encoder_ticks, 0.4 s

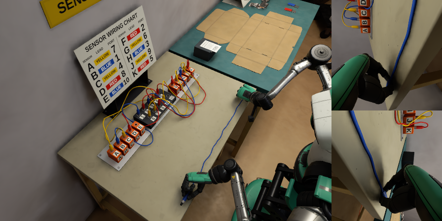R joints 140 52 -129 134 -132 99 -117, 486 -284 863, 1 -73 -69, 100 0 1, 3, tips 14 34 125, 15 59 127, 7 44 74, -10 41 66, -21 39 59. L joints 134 76 -124 137 33 -95 45, 477 368 863, 1 73 -68, -100 1 -1, 0, tips 16 -36 123, 17 -59 124, 7 -43 67, -10 -40 60, -21 -40 54. Torso joints 130. Base. Camera 385 690 1805, 34 -53 -78, -83 -55 2
3638,2641,578,3570,543,3175,722,3,14,34,125,15,59,127,7,44,74,-10,41,66,-21,39,59,3577,2918,632,3612,2429,965,2556,0,16,-36,123,17,-59,124,7,-43,67,-10,-40,60,-21,-40,54,130,0,0,2048

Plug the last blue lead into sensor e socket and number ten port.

3637,2641,577,3569,545,3173,720,1,17,57,115,20,37,117,7,44,69,-10,41,61,-20,40,56,3575,2917,631,3609,2429,968,2556,0,17,-52,118,19,-41,118,7,-44,64,-10,-41,57,-21,-41,52,130,0,0,2048
